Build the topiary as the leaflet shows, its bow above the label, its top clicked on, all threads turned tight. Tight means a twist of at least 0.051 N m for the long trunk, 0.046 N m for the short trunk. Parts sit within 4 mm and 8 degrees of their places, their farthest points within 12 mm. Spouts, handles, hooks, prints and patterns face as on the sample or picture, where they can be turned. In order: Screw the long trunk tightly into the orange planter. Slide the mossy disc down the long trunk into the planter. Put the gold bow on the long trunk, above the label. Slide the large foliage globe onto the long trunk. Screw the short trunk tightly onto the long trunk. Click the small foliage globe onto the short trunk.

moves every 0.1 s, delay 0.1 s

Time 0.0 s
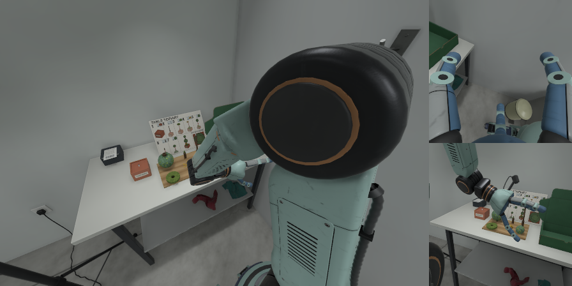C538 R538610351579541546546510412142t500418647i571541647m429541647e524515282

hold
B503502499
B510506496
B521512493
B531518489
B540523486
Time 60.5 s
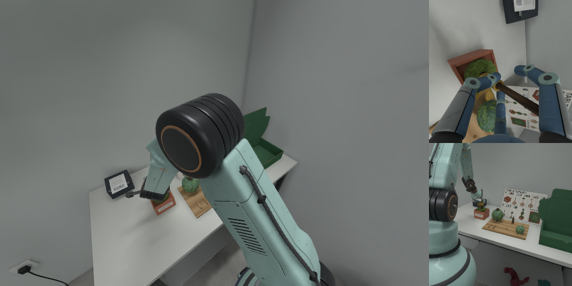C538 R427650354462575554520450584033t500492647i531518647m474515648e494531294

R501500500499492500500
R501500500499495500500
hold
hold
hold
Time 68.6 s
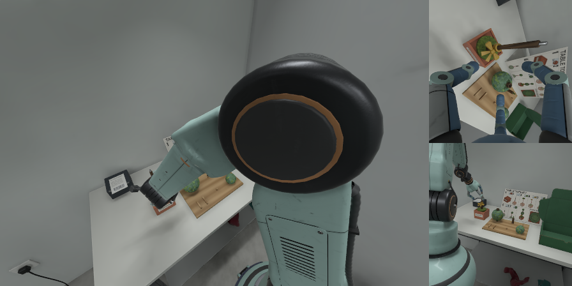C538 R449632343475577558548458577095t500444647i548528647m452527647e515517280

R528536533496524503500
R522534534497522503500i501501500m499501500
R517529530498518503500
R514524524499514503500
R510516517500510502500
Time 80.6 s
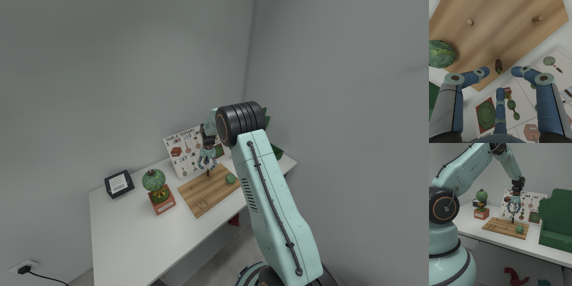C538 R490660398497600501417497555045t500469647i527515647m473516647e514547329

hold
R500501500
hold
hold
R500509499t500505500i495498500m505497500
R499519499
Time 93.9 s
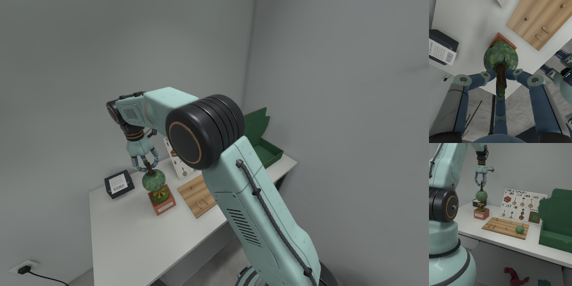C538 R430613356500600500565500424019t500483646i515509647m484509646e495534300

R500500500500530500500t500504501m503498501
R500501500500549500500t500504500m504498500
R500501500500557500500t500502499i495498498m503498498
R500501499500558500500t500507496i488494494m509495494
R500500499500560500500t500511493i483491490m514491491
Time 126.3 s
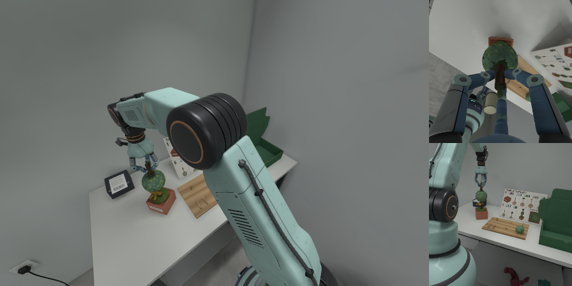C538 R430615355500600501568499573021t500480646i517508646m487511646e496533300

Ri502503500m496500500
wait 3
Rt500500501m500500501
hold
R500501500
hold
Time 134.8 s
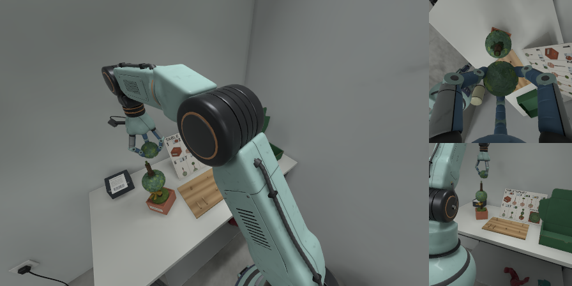C538 R436590357501600501549499587047t500469646i528516646m473516646e501529298

R500500500
hold
R499501500
R492507498
R486513496
R485515496501500500500
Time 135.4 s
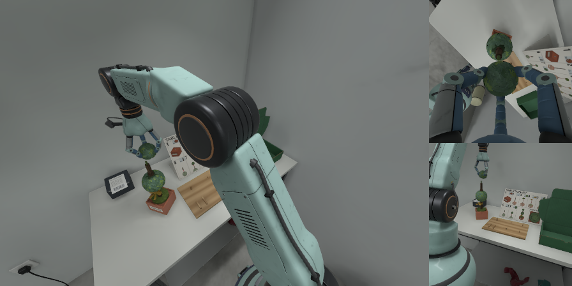C538 R434592356500600500549499587047t500469646i528516646m473516646e499530298

R488516497
R494514498
R499513500
R501512500
R500510500
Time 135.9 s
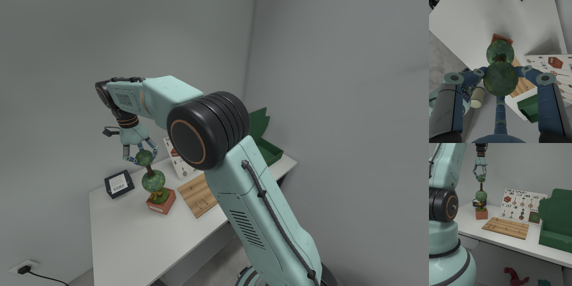C538 R430600355500600501549499587047t500469646i528516646m473516646e496532299

R500508500
R500507500
R500507500
hold
Rt500516495i481488492m519487492
hold
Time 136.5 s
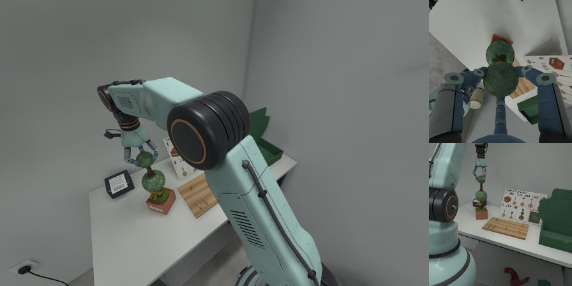C538 R430602355500600502549499587047t500469646i528516646m473516646e496532299

R500507501
R500509501
R499511501
R499512500t500517494i482489493m520489492
R499514500
hold
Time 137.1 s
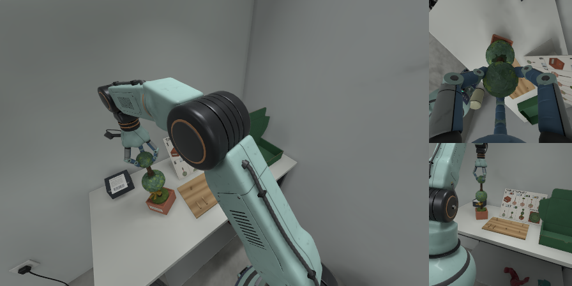C538 R429602355500600502549499587046t500469646i527516645m473515646e496532299

hold
R499515501
R499517501
R500518501
R500519501
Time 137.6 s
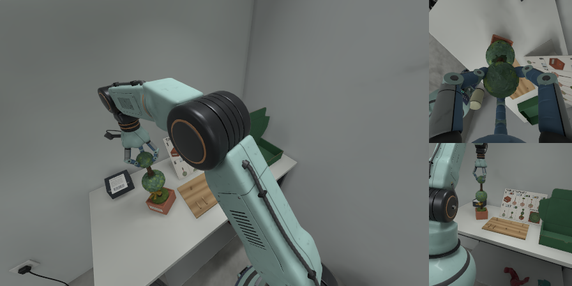C538 R429602355499600502549498587046t500470646i528516645m473517645e496532299

R499519502499500499500
R499519502
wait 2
R499515501
R499512501
R499508501
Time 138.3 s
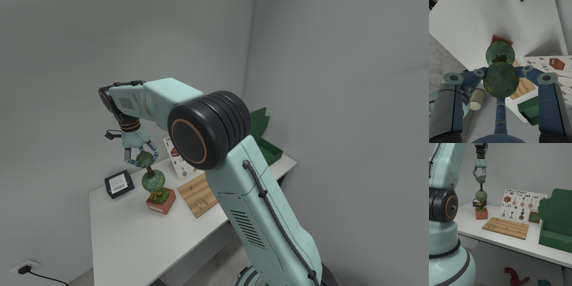C538 R429602355499600502549499587046t500470645i528516645m474517645e496532299

R500505501
R500502501
R500499501
hold
R500500500
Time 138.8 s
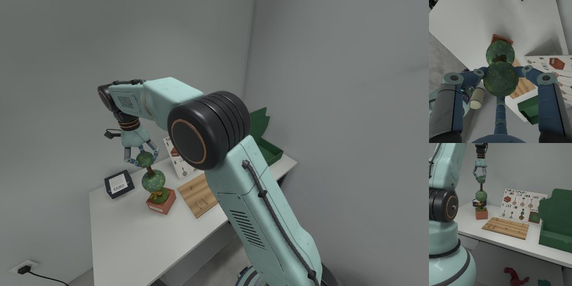C538 R430602355500600501549499587047t500469646i528516645m473516646e497532298

hold
hold
R500499500
R500498500
hold
hold
R500500500
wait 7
R500499500500501500500t500512497i487492496m515491495
R500498500500502500500t500503499i496498499m504497499
R500498500500503500500t500499500i501501500m499501500
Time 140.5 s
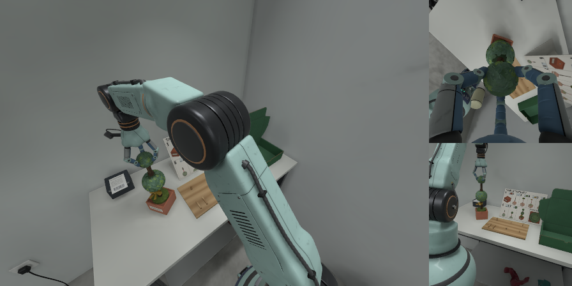C538 R430602355500600501550499587047t500469647i528516646m473516646e497532298

R500497500500504500500t500497500i502502500m497501500
R500487500t500495500i504503500m495502500
R502476499500500501500t500481499i516509500m484508499
R508467494502499503500t500482500i515508501m484508500
R515463488506499506500i511506500m488507500
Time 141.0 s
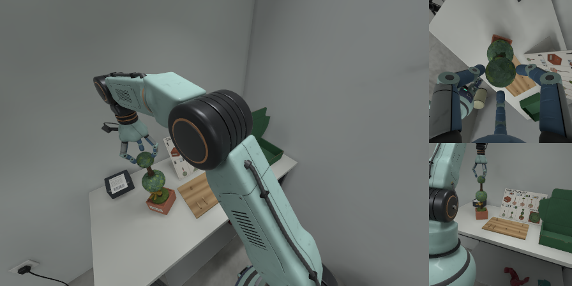C538 R430594354499600502552499585070t500456647i537522647m463521646e497531298

R524473479511498512500m495503500
R532488473514498516500t500499500
R534495472515499518500
R530497475514499517500
R522499482511498513500
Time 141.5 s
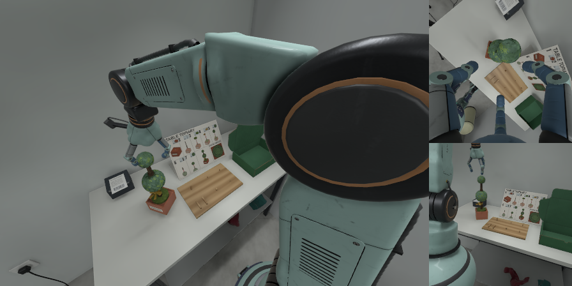C538 R445583342470592527551492585087t500448647i545526646m455526646e531512272

R514500488508498509500
R507501494504499505500
hold
hold
hold
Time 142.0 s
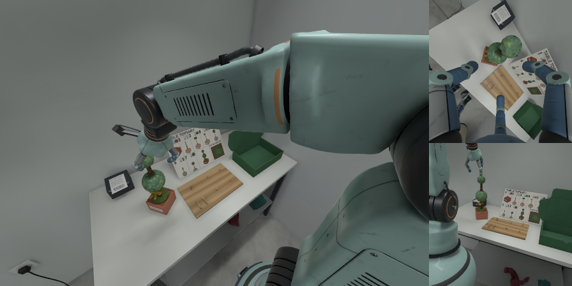C538 R449583338462586533550490586087t500448647i545526646m455526646e540511265

hold
hold
hold
hold
hold
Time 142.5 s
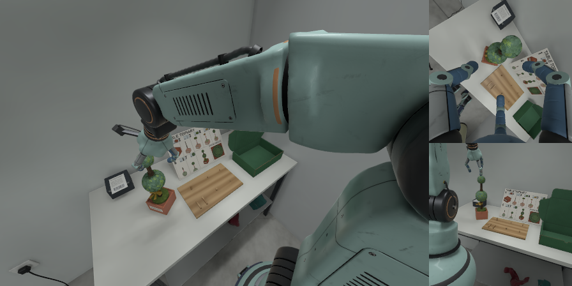C538 R449583338462586533551490586087t500448647i545526646m455526646e540511265

hold
hold
hold
hold
hold
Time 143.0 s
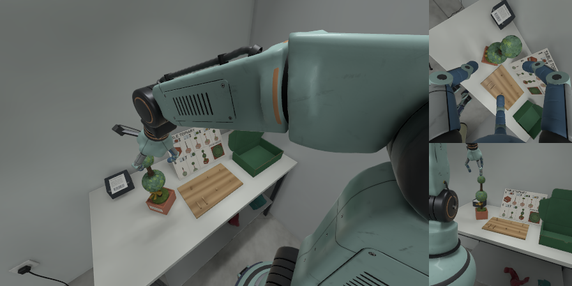C538 R449583338462586533551490586087t500448647i545526646m455526646e540511265

done
